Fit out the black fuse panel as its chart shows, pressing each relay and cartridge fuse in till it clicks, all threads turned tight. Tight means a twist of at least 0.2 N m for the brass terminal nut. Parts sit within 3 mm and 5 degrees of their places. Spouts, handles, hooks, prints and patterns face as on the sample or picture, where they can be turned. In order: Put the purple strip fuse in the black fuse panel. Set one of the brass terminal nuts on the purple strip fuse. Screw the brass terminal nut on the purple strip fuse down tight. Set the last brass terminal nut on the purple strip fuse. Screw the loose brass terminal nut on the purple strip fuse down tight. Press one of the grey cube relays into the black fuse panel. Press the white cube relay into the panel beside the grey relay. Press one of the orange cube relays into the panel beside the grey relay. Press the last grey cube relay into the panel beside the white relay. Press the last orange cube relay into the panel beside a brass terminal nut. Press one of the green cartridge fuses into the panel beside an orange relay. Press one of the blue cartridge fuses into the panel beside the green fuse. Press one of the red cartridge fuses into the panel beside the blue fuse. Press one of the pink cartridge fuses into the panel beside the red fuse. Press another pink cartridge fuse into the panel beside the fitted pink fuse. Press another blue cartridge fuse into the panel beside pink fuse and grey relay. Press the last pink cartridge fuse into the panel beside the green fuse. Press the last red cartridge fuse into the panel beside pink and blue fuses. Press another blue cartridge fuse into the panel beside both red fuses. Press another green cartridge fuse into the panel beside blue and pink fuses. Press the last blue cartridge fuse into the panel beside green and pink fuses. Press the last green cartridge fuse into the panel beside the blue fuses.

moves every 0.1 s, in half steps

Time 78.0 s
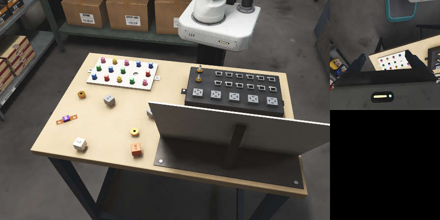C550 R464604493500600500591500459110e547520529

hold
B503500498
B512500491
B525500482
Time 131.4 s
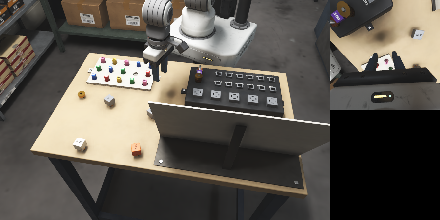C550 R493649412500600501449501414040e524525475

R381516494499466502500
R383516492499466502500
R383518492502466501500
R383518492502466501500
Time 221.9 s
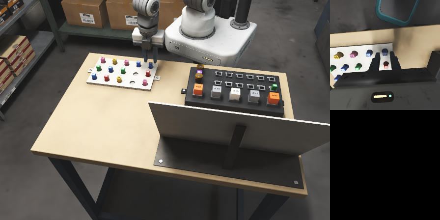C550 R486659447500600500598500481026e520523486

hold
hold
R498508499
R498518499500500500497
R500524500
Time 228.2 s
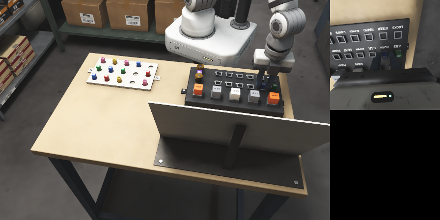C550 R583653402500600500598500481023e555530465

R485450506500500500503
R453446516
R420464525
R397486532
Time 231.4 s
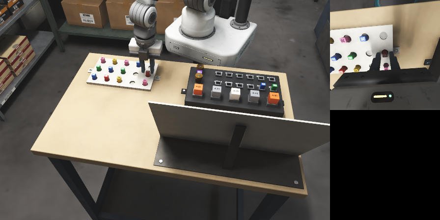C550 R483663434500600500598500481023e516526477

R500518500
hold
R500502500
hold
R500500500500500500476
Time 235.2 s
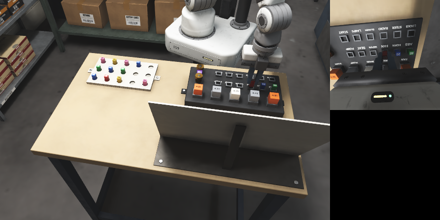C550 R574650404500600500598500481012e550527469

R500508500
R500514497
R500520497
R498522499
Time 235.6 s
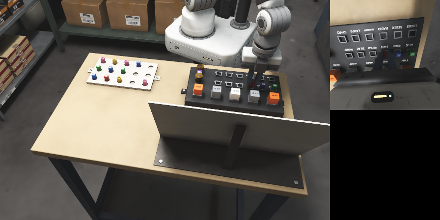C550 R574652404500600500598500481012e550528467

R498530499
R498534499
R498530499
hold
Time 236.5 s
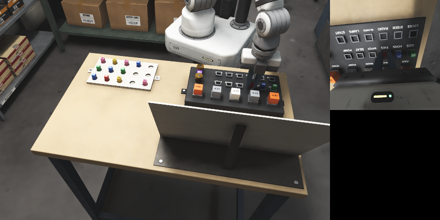C550 R574653404500600500598500481012e551529467

hold
hold
hold
R499496502
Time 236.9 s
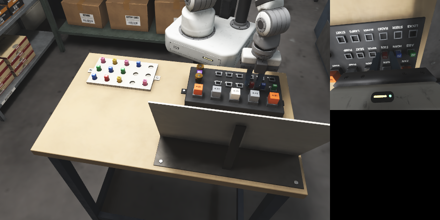C550 R574653404500600500598500481023e550528467

R494472501
R483448505500500500503
R451446509
R418464516
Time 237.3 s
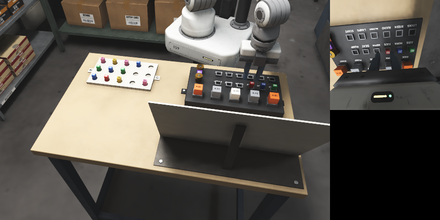C550 R570645405500600500598500481026e547526473

R391488520
R383502524
R380510524
R380512524
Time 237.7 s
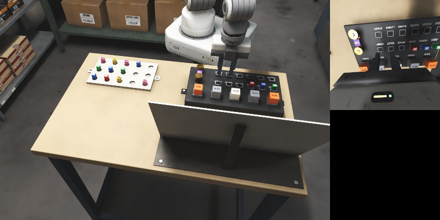C550 R547644409501600500598499481026e539523479

R379512523
R379512523
R380512524
R380512524
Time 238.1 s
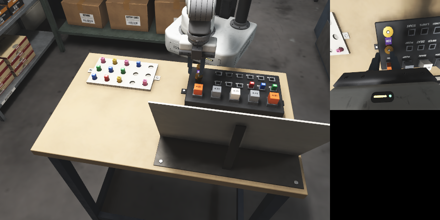C550 R523646414501600500598499481026e533523481

R379512523
R379512523
R380514521
R381516522
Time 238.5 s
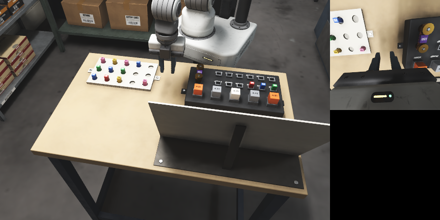C550 R499648419501600500598499481026e526524480

R392528518
R411542515
R444550509500498503500
R475546505
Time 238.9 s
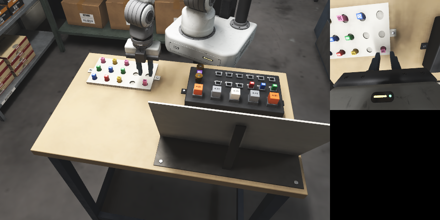C550 R481656422500600500598499482026e516527474

R494528501
hold
hold
hold
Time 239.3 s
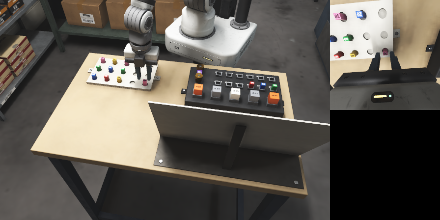C550 R481659422500600500598500482026e514528471

R502508501
R502518501500502500497
R502524501
R500524500
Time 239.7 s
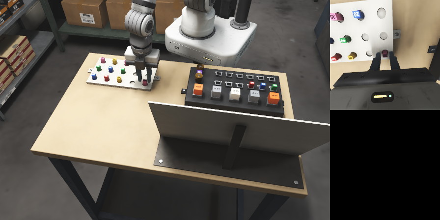C550 R481663422500600500598500481023e513529470

R500518500
hold
R500502500
R502500501500500500476
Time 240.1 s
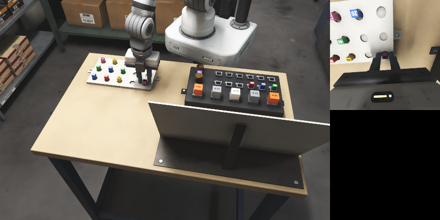C550 R481665422500600500598500481019e512530468

hold
R500500500
hold
R500496500
R503472500
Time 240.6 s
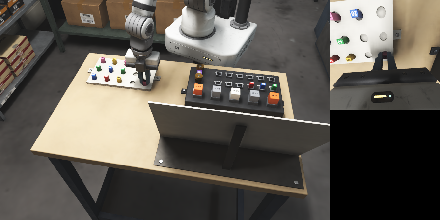C550 R481664422500600500598500481012e512530468

R508444499
R529420495
R556418491
R585436484
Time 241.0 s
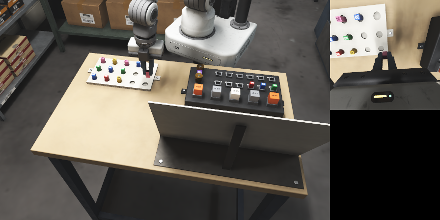C550 R486651421499600499598501481012e521525477

R603460481
R610480478
R613486478
R616490478
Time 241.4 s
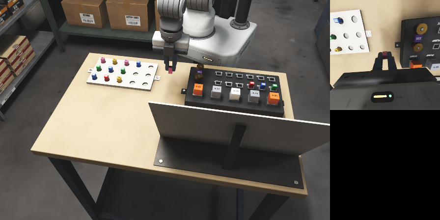C550 R508645417499600500598501481012e530523483

R616490478
R616490478
R616488478
R616488478
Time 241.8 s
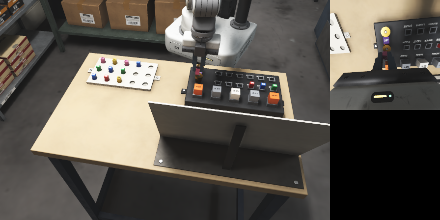C550 R531642412499600500598501481012e535522483

R616490478
R614492477
R613498475
R599518480
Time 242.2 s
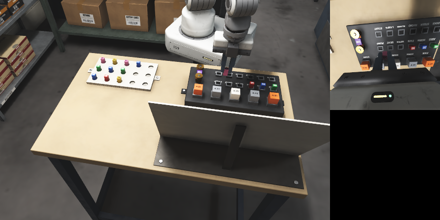C550 R554641408499600500598501481012e541523480

R579538485
R547548489
R519544495
R503528500
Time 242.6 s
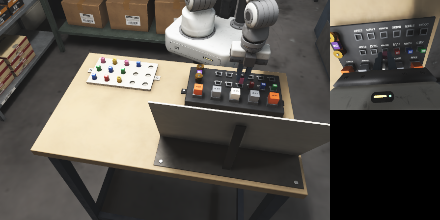C550 R565649406499600500598501481012e546526472

hold
hold
hold
R501506498
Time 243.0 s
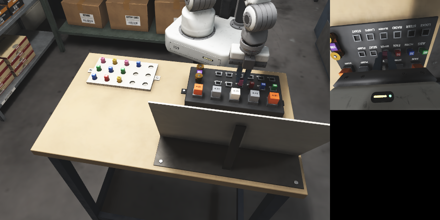C550 R565650406500600500598500481012e546526471

R501512498
R501518498
R500522500
R500528500
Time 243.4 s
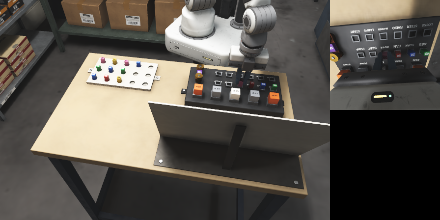C550 R565652406500600500598500481012e547527469

R500532500
R501530498
hold
hold
R500512500
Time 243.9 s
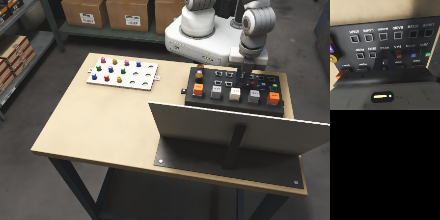C550 R565653406500600499598500481012e547527468

R500500500
R500496500
R500496500500500500511
hold
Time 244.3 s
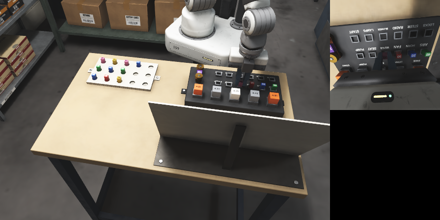C550 R565653406500600500598500481013e547527469

hold
hold
R499496502
R495476503
